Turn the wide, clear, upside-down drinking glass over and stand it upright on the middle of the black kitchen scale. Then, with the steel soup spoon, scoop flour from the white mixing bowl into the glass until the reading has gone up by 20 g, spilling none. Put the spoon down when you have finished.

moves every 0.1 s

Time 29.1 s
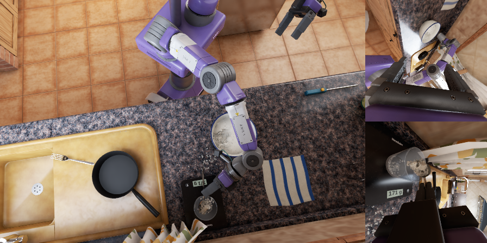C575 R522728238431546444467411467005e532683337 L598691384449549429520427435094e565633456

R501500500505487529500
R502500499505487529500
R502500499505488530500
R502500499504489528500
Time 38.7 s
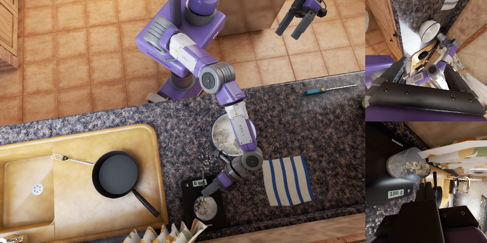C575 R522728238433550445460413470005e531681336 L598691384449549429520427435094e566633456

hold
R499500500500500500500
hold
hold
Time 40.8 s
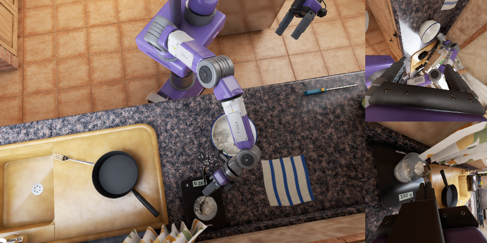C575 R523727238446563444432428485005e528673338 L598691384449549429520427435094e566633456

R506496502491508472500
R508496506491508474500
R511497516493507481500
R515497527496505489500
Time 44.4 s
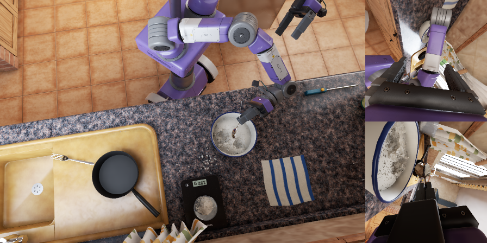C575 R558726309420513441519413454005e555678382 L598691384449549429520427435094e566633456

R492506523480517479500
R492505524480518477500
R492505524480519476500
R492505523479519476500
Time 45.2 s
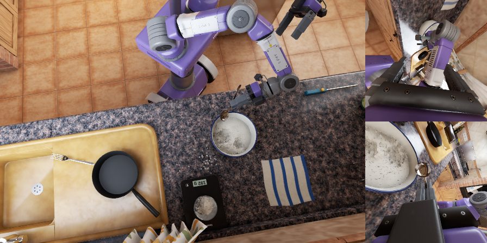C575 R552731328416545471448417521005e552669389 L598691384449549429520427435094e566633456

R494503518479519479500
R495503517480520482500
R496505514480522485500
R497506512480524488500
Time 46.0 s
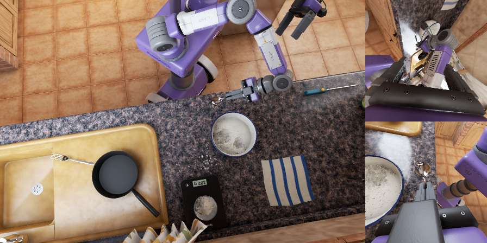C575 R550737340422563496474473593005e552669396 L598691384449549429520427435094e566633456

R503512507484530498500
R503512507484530498500
R502516506485526499500
R502522504488521499500
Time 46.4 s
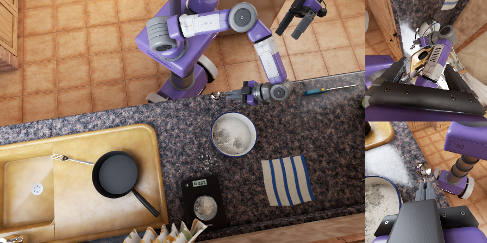C575 R551743342426565513514496599005e555675392 L598691384449549429520427435094e566633456

R501531502493513499500
R501538501497505499500
R500535501
R500526500500500500524e504517499
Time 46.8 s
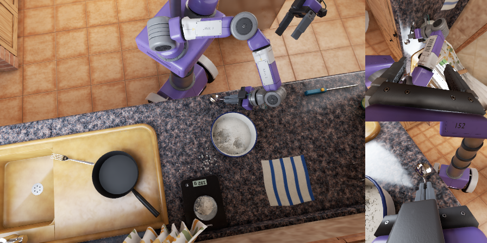C575 R551758343427567516522500598005e557684390 L598691384449549429520427435094e566633456

R500514500e503512500
R500505500
hold
R501501500500500499500
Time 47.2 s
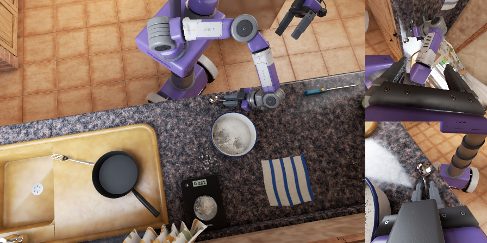C575 R551760343427567516522500598027e558687389 L598691384449549429520427435094e566633456

hold
hold
hold
hold
R503485499500500500508
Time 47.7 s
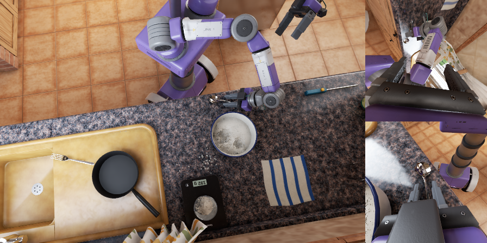C575 R551760343428567516522500598029e558687389 L598691384449549429520427435094e566633456

R507469499500500500530
R509461498
R508460498500500500540
R508458498500500500540
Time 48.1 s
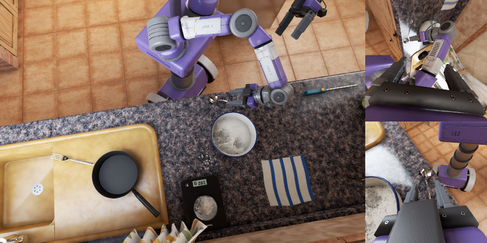C575 R555745342428567516522500598051e556679389 L598691384449549429520427435094e566633456

R508459498500500501540
R505474499500500501529
hold
hold
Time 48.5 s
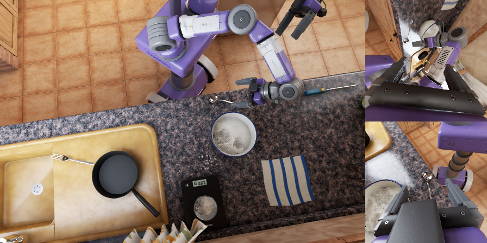C575 R557734342428567516522500598094e554675388 L598691384449549429520427435094e566633456

hold
hold
hold
R500500500
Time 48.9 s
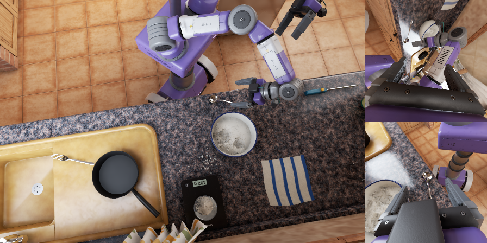C575 R557734342427567516522500598094e554675388 L598691384449549429520427435094e566633456

hold
hold
hold
hold
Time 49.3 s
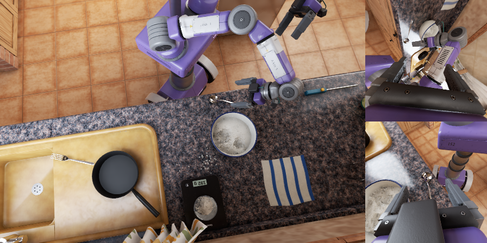C575 R557734342427567516522500598094e554675388 L598691384449549429520427435094e566633456

done
